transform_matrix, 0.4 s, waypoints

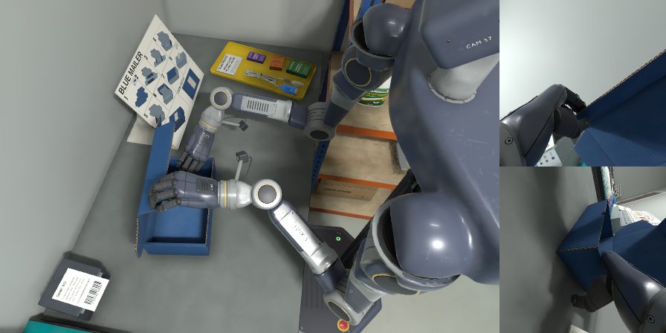R 530 -180 828, 56 4 -83, -3 100 3, 47, tips 15 16 124, 21 78 126, 4 78 125, -12 78 121, -27 81 109. L 524 60 1069, 83 12 -54, -54 -4 -84, 7, tips 15 -38 123, 21 -59 126, 4 -60 126, -13 -59 123, -27 -54 109. Base. Camera 302 390 1760, 3 -52 -85, -100 -8 1
right matrix: -0.828 -0.033 0.560 0.530 -0.011 0.999 0.043 -0.180 -0.561 0.029 -0.828 0.828; gripper: 0.047; thumb: 0.015 0.016 0.124; index: 0.021 0.078 0.126; middle: 0.004 0.078 0.125; ring: -0.012 0.078 0.121; little: -0.027 0.081 0.109
left matrix: 0.122 -0.540 0.833 0.524 -0.992 -0.036 0.122 0.060 -0.036 -0.841 -0.540 1.069; gripper: 0.007; thumb: 0.015 -0.038 0.123; index: 0.021 -0.059 0.126; middle: 0.004 -0.060 0.126; ring: -0.013 -0.059 0.123; little: -0.027 -0.054 0.109
base: 0.000 0.000 0.000

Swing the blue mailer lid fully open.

right matrix: -0.820 -0.036 0.572 0.530 -0.018 0.999 0.037 -0.180 -0.573 0.020 -0.820 0.821; index: 0.021 0.078 0.125; middle: 0.004 0.078 0.124; ring: -0.013 0.078 0.121
left matrix: 0.027 -0.719 0.695 0.514 -0.999 -0.007 0.031 0.073 -0.018 -0.695 -0.718 1.099; gripper: 0.059; thumb: 0.015 -0.010 0.125; index: 0.021 -0.084 0.125; middle: 0.004 -0.084 0.125; ring: -0.012 -0.082 0.121; little: -0.029 -0.086 0.110
